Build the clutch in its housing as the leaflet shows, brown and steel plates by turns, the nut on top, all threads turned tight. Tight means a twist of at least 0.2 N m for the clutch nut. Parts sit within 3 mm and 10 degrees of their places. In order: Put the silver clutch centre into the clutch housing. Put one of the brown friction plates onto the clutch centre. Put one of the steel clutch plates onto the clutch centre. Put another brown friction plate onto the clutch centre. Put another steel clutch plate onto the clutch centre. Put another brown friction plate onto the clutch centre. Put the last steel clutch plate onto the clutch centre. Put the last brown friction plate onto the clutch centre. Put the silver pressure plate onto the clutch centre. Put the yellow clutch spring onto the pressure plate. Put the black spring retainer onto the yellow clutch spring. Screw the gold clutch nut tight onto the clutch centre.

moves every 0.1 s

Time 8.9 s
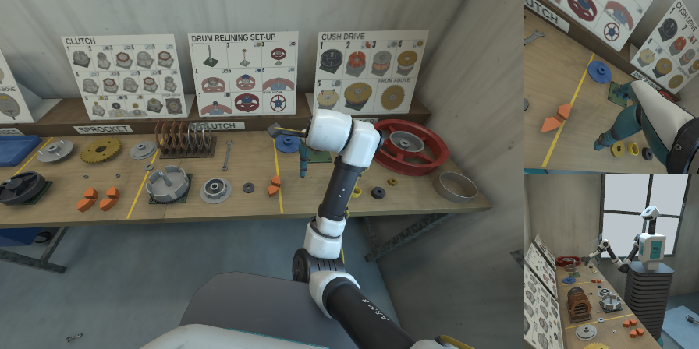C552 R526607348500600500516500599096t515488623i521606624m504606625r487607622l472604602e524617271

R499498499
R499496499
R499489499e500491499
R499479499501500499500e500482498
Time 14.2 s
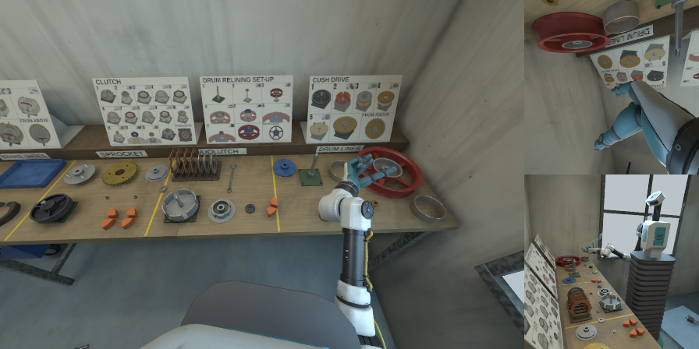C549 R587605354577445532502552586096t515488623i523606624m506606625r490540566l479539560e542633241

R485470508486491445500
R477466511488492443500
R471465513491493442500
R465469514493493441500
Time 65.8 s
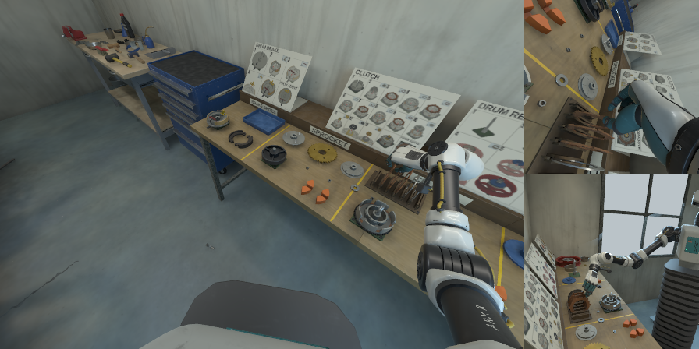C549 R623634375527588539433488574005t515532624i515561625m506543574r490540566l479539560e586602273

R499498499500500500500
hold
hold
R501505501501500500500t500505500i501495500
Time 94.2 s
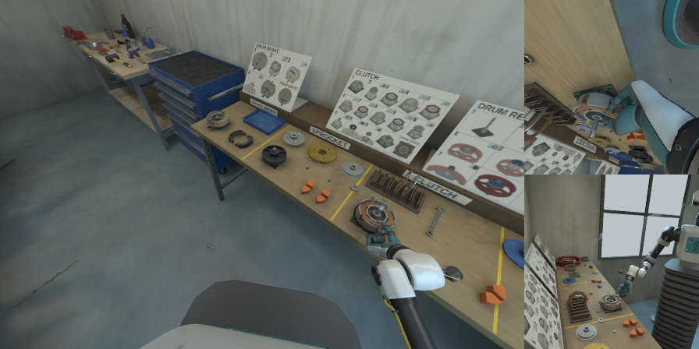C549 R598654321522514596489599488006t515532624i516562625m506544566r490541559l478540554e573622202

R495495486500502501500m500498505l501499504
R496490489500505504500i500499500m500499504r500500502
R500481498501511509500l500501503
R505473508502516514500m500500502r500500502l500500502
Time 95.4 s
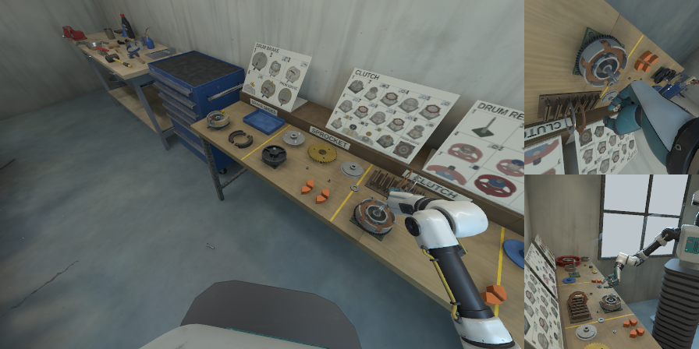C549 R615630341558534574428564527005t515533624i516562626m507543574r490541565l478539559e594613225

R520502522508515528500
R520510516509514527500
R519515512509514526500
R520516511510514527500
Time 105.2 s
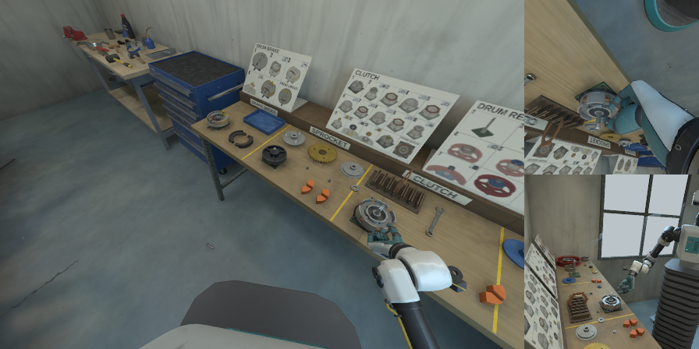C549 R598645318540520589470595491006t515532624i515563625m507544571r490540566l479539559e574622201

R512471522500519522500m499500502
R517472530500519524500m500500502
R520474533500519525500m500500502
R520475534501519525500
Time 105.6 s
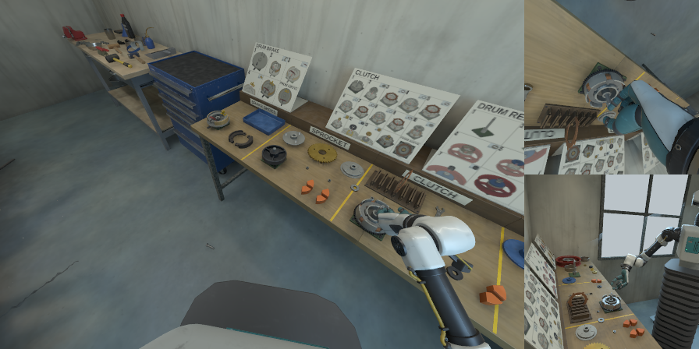C549 R605635328553536577440580504005t515532624i515562626m506544574r490540566l479539559e588617215

R520474534501519525500
R520476533501519525500
R521479532501518525500
R521485529501518525500
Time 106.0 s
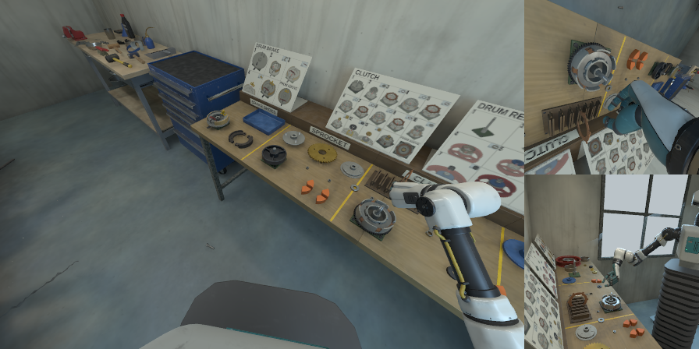C549 R614628341556555563419554524005t515532624i515562626m506544574r490540566l479539559e596611232

R521489528501518525500
R521492526501518525500
R520494525501518524500
R521495524501518525500
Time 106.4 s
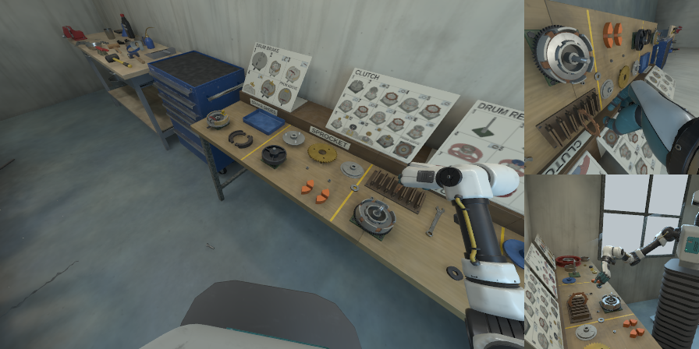C549 R623626351547573549415523547005t515532624i515562626m506544574r490540566l479539559e597607246

R521497524501519525500
R520501524502519524500
R518506523503518522500
R516512519503515517500
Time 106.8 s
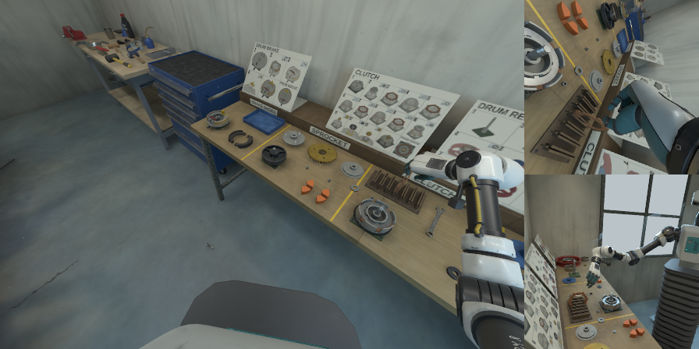C549 R631628361532586541427495568005t515532624i515562626m506544574r490540566l479539559e597602258

R512515515502511513500
R508513510501507507500
R504509506
hold
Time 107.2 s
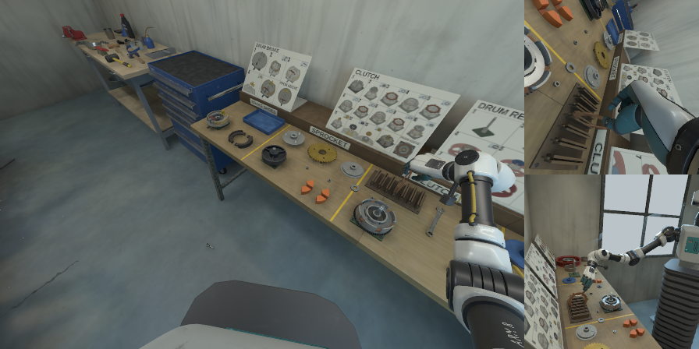C549 R634634365527588539434487574005t515532624i515562626m506544574r490540566l479539559e595600264

hold
hold
hold
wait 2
R498498498
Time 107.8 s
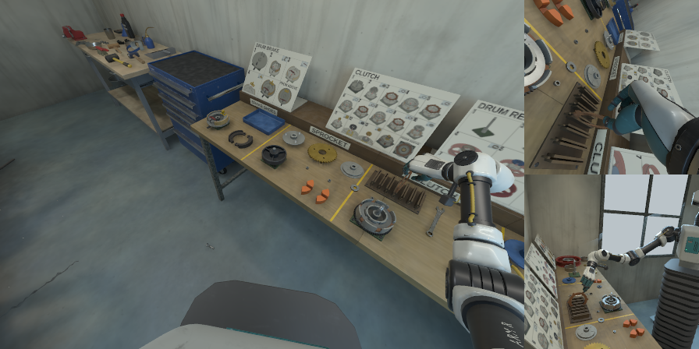C549 R634634365527588540433488574005t515532624i515562626m506544574r490540566l479539559e594600264

R498497497
hold
hold
R499498499
hold
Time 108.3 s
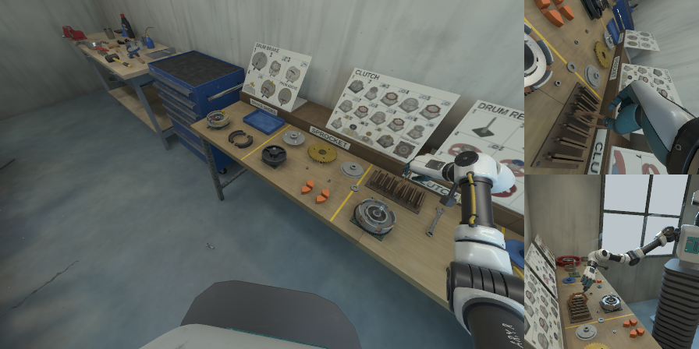C549 R634634364527588540433488574005t515532624i515562626m506544574r490540566l479539559e595600264

R499499500t500505500i501495500
R502505501501500501500
R504512503i501494500
R505514504502500502500t500504500i500495500
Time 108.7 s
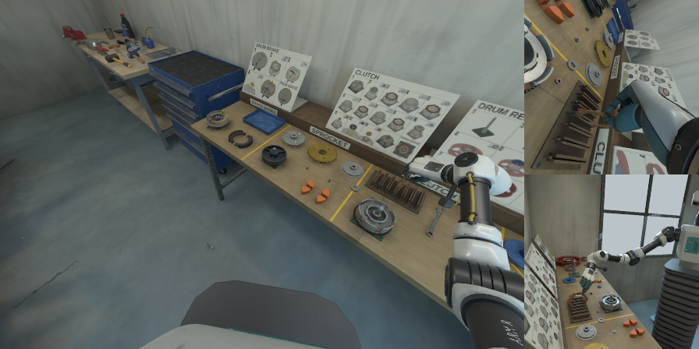C549 R636638365526588540434486573000t515537624i516556626m506544574r490540566l479539559e594600265

R504511504t500504500i500495500
R502505501t500504500i501495499
Rt500502499
Rt501507497i502492497m500500498r500500499l500501499
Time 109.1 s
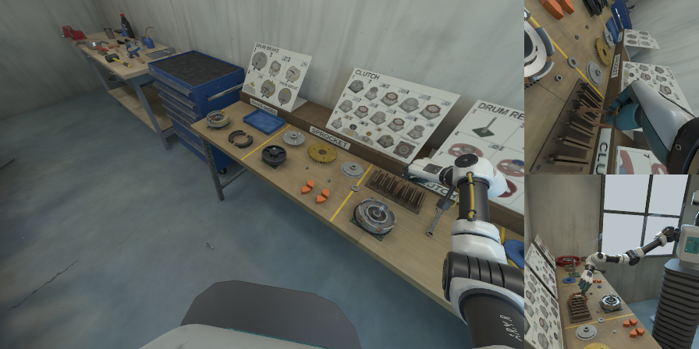C549 R637640366525587541434484573000t515539625i517553626m506544574r490540566l479539559e594598268

Rt502512495i502488495m500500497r500500497l501500497
Rt502513495i502487495m500500497l501500497
Rt501512496m500500497r500500497l501500497
Rm500500497r500500497l500500497
Rm500500497
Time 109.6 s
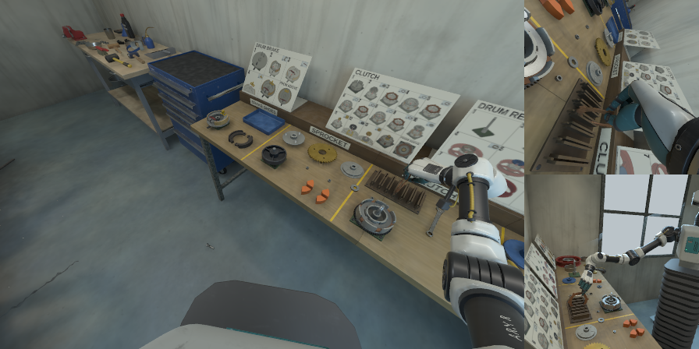C549 R637640366525587541434485573000t515540624i518552626m506544569r490540561l479539554e594598267

Rm500500497r500500497l500501498
hold
R497495497m500500497r500501497l500501498
R494490495
R490483490500500499500t502512496m500500497l500501499
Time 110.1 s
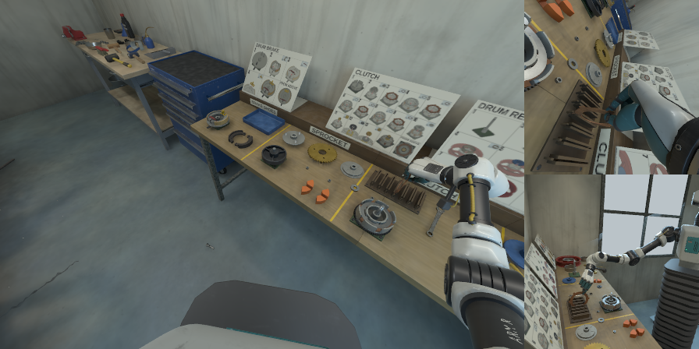C549 R636638365525587541434485573000t515540624i518552626m506544565r490541557l479540552e594599266

R486476486500498497500m500501498r500501499l500501499
R479469481501494493500
R471465479502489488500
R467468478502486483500r499501499l500501500
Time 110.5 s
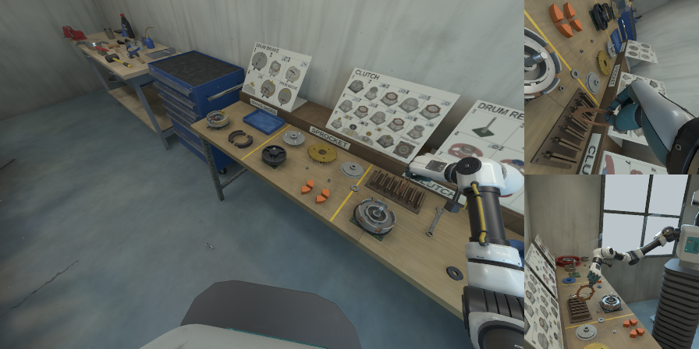C549 R627626358532583546425493566000t516540624i518552626m506545563r490541557l478541551e598603254

R467472478501483479500
R469482480500483477500
R473490483501483475500
R476495484501483474500
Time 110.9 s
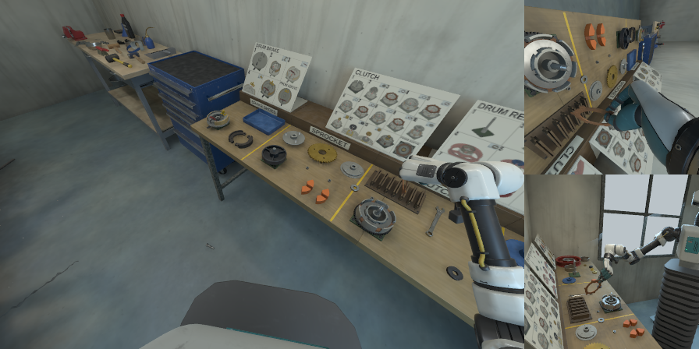C549 R616620351546569556414519547000t516540624i518552626m506545563r490542556l478542551e599606244

R477497483501483473500
R478498483500484473500
R479500482500484474500
R481504481500484474500
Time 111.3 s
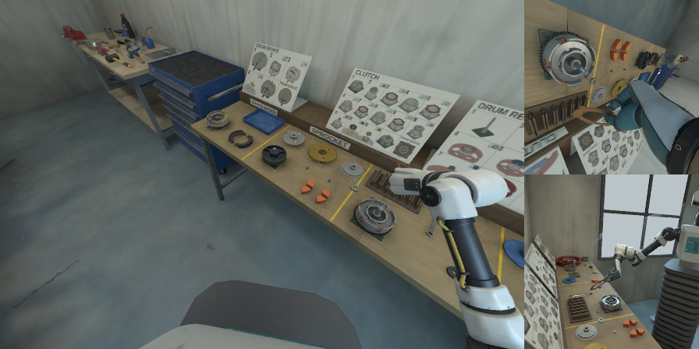C549 R608619344554550568419551527000t516540624i518552626m506545563r490542556l478542551e596611237

R482511479501483474500
R483517477501483474500
R484522474500483474500
R486524473500484474500
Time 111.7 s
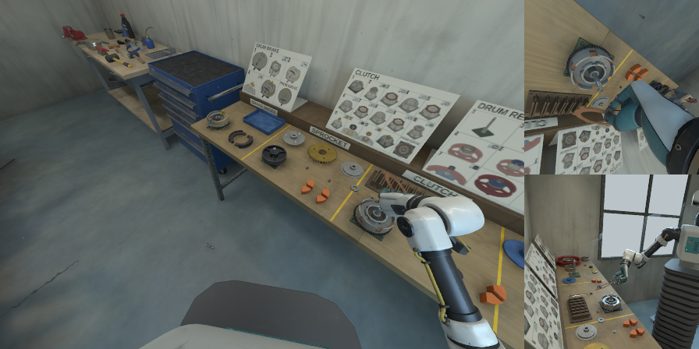C549 R602626335550530581438578510000t516540624i518552626m506545563r490542556l478542551e589617225

R487525474500483474500
R489526477500483474500t503512496i501488495r500501500
R492528480500482474500
R497531484500482476500
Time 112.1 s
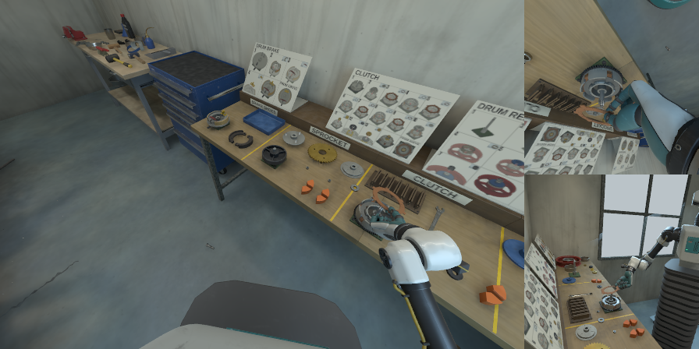C549 R598637326536513592469595498000t516539624i517552625m506545563r490543556l478542551e579622210

R501533488500483479500
R503525493501487484500
R502517497500491489500
R500507499
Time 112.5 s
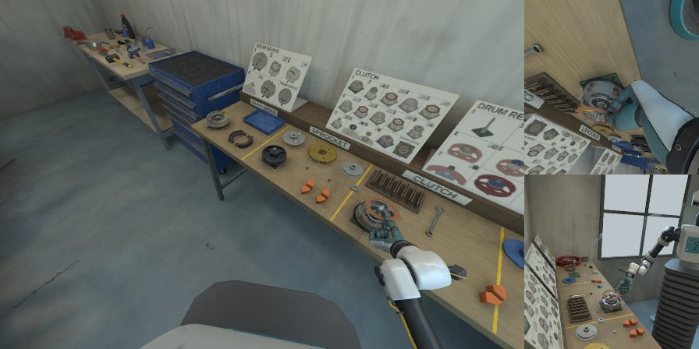C549 R598646324522507597490599495000t516539624i517552625m506545563r490543556l478542551e575621202

R499502500
R499499501500500500500
hold
hold
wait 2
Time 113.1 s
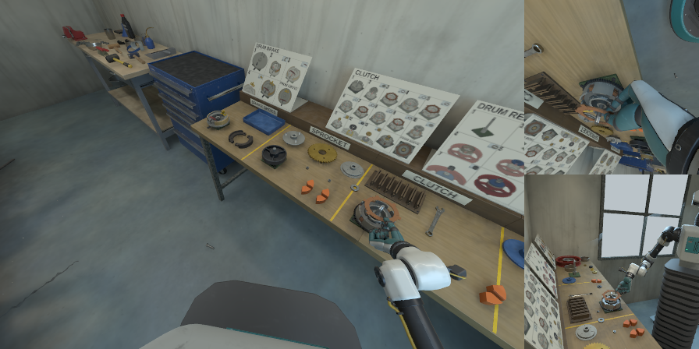C549 R598647324522507597490599495000t516539624i517552625m506545563r490543556l478542551e575621202

R499499503
hold
hold
hold
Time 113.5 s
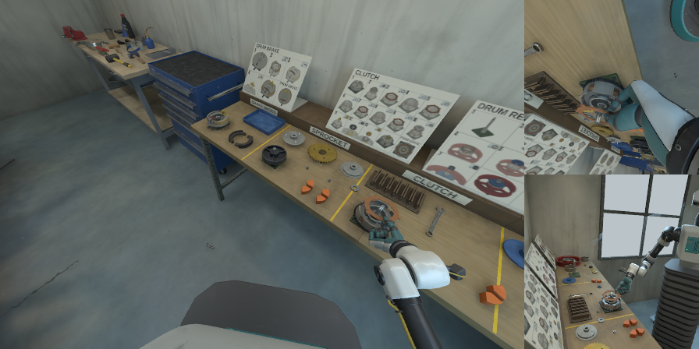C549 R598647324522507597490599495000t516539624i517552625m506545563r490543556l478542551e575621202

R499501501498500499500
R498503501496500499500
R498506501496500498500
R498508501496500499500
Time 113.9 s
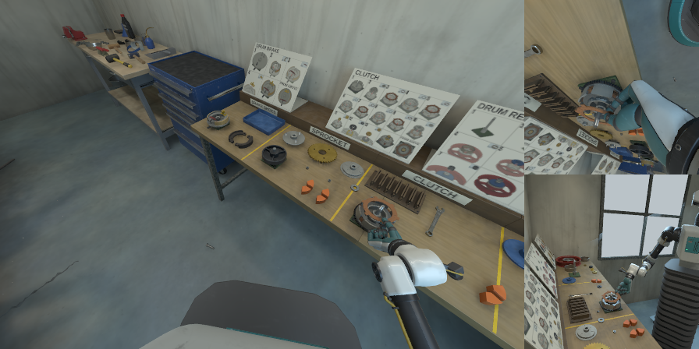C549 R598649324522511597492599490000t516539624i517552625m506545563r490543556l478542551e573623204

R499510501
R499510501
R499509500500500499500
R499506501
